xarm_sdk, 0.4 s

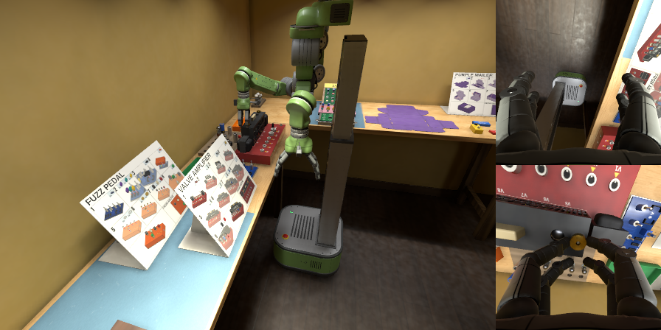R 393 127 187, 3 1 -100, -19 98 0, 21, tips 18 -18 147, 18 19 147, -18 15 146, -18 -16 146. L 45 574 203, 0 0 -100, 99 12 0, 126, tips 18 74 147, 18 -74 147, -18 -74 147, -18 74 147. Base. Camera -44 1382 722, 28 -81 -51, -95 -30 -4
right.set_servo_cartesian([393.2, 127.3, 187.4, -179.9, 1.8, -168.8])
right.set_gripper_position(141)
right.move_thumb(18.4, -18.1, 147.1)
right.move_index(18.4, 18.8, 146.6)
right.move_middle(-18.4, 14.9, 146.0)
right.move_ring(-18.4, -15.6, 145.6)
left.set_servo_cartesian([44.7, 573.8, 203.4, 179.9, 0.0, 96.7])
left.set_gripper_position(850)
left.move_thumb(18.4, 74.0, 146.6)
left.move_index(18.4, -74.1, 146.5)
left.move_middle(-18.4, -74.1, 146.5)
left.move_ring(-18.4, 74.1, 146.5)
base.move(0.0, 0.0, 0.0)

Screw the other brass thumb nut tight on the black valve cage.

right.set_servo_cartesian([388.2, 111.0, 187.1, -179.9, 2.2, -224.5])
right.set_gripper_position(28)
right.move_thumb(18.4, -4.9, 141.6)
right.move_index(18.4, 1.3, 139.8)
right.move_middle(-18.4, 1.1, 140.1)
right.move_ring(-18.4, -1.3, 140.0)
left.set_servo_cartesian([44.5, 574.1, 203.3, 179.9, -0.1, 96.7])
